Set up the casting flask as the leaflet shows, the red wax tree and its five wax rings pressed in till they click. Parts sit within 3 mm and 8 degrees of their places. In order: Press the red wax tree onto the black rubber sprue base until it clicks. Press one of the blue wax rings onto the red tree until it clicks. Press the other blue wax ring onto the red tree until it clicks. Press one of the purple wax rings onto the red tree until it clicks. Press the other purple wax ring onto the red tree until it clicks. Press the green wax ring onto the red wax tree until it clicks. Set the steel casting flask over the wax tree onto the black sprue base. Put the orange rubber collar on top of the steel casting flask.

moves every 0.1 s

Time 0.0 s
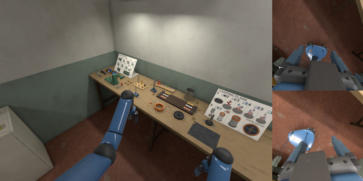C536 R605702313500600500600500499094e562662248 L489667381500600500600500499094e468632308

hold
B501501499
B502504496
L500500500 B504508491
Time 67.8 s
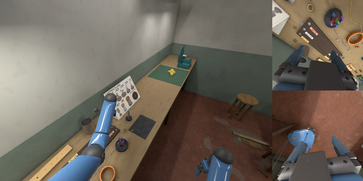C536 R605702313500600500600500499094e562661248 L448675385478598498506500400094e455634308

L465489509500518506500
L463489508501518506500
L462492507501517506500
L462496507501517506500
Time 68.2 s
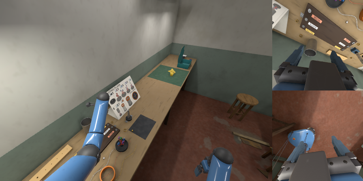C536 R605702313500600500600500499094e562662248 L432671388470595506479500402094e450635308

L462500507502518506500
L462503508503518506500
L463507509503518506500
L465513509503517506500
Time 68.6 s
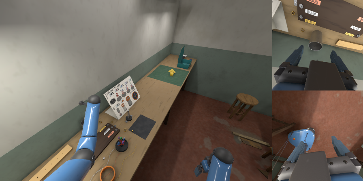C536 R605702313500600500600500499094e562662248 L415673392465592518453500412094e444637304

L467519511503517505500
L470524513503518505500
L474528515504517505500
L479530515504515504500
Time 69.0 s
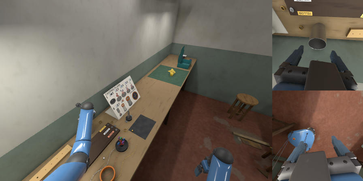C536 R605702313500600500600500499094e562662248 L403684398465588532432499426094e439640301

L486526512503511502500
L492518509502506501500
L497509505
L500502502501501500500
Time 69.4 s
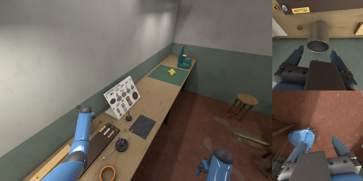C536 R605702313500600500600500499094e562662248 L399691401466587536427500432094e436639302

hold
hold
L496504502
L493509506
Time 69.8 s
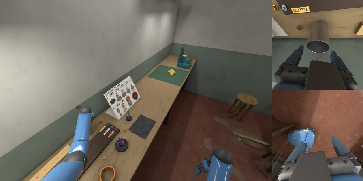C536 R604702313500600500600500499094e561662248 L398692402467587537426500432094e436639302

L492513508
L492517508
L492518507500500501500
L494515506
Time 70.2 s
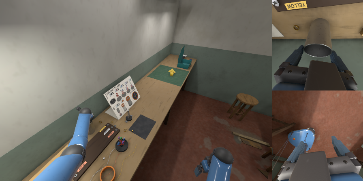C536 R605702313500600500600500499094e562662248 L395700405466587536426499433094e434633307

L497508504
hold
hold
L500500499500500500460
L500500499500500500460
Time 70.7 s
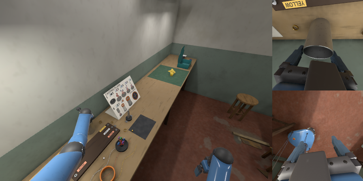C536 R605702313500600500600500499094e562662248 L394701406466587537426500432094e433631309

L500500500500500500460
hold
L500500500500500500460
L499500500500500500490
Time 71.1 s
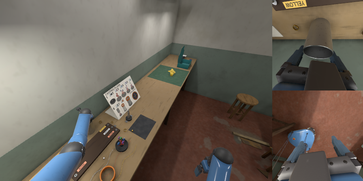C536 R605702313500600500600500499094e562662248 L394701406466587537426500432089e433631309

L499500500500500500490
L500500500500500500490
hold
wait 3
L500489500
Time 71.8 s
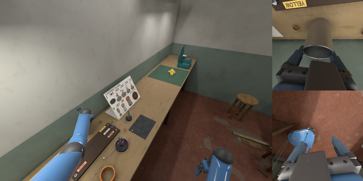C536 R605702313500600500600500499094e562662248 L395701406466587537426500433089e433631309

L501476499
L508460498
L520451492
L532453487
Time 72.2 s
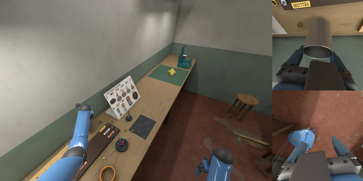C536 R605702313500600500600500499094e562661247 L399688404467587536426500433089e436636304

L541461483
L546470481
L548475481
L548477479
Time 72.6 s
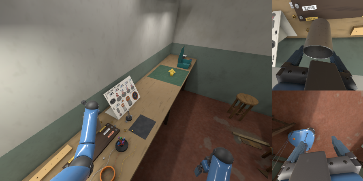C536 R605702313500600500600500499094e562662248 L415676397466587536426500433089e444643298

L547476478
L548476477
L549477476
L549479475
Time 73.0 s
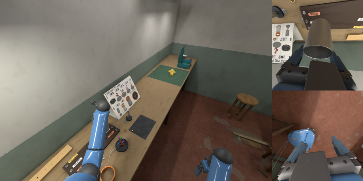C536 R605702313500600500600500499094e562661248 L438666387466587536426500433089e453647292

L549481476
L550486476
L551490477
L546499479
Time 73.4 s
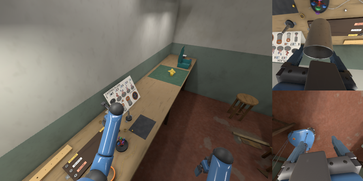C536 R605702313500600500600500499094e562662248 L457661378466587537426500432089e461649287

L539508481
L524514488
L510515495
L502509498
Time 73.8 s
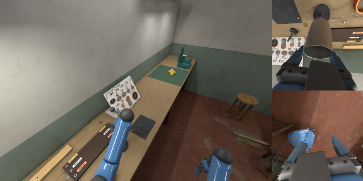C536 R604702313500600500600500499094e561662248 L470666372466587537426500432089e464651283

hold
hold
hold
hold
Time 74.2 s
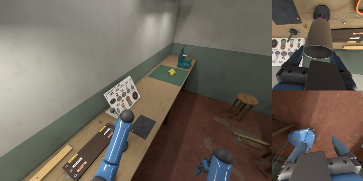C536 R605702313500600500600500499094e562661248 L471668371466587537426500433089e465651282

hold
L501496498
hold
hold
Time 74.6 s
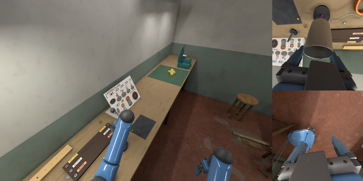C536 R605702313500600500600500499094e562662248 L471668371466587537426500433089e465651282

hold
L501506498
L502516498
L501528498
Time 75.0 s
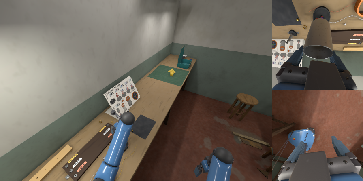C536 R605702313500600500600500499094e562661248 L471672371466587537426500432089e464652281

L501535499500499500500
L500540498
L500539498
L500529499
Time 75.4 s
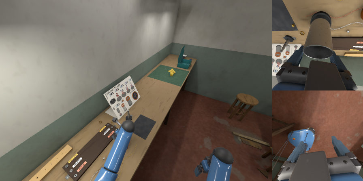C536 R605702313500600500600500499094e562661248 L471691371466586537427500432089e463654276

L501518498
L501507499
hold
L501497499
hold
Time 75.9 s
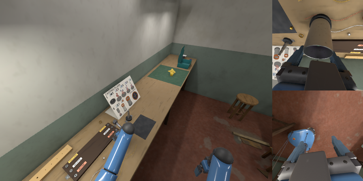C536 R605702313500600500600500499094e562662248 L471695371466587536427500432089e462655276

hold
L500498499
L500500499500501500500
L500501499
L500501499
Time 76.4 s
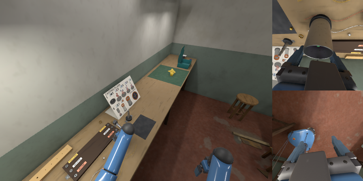C536 R605702313500600500600500499094e562661248 L471696371466587537426500432089e462655275

L500502499
L500502499
L500502499
L501502499
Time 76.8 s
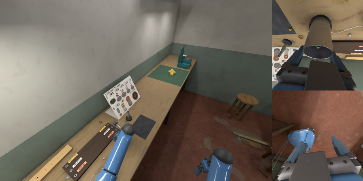C536 R605702313500600500600500499094e562661248 L471697371466587537426500432089e462655275

L501502499
L500501499
hold
hold
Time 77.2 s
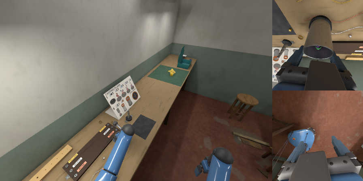C536 R605702313500600500600500499094e562662248 L471699371466587537426500432089e462655275

L500499499
L500499500500500501510
hold
hold
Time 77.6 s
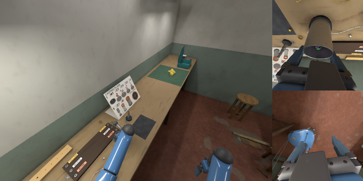C536 R605702313500600500600500499094e562662248 L471699371466587537426500432089e462655275

L500499499501500500500
hold
hold
L500498500
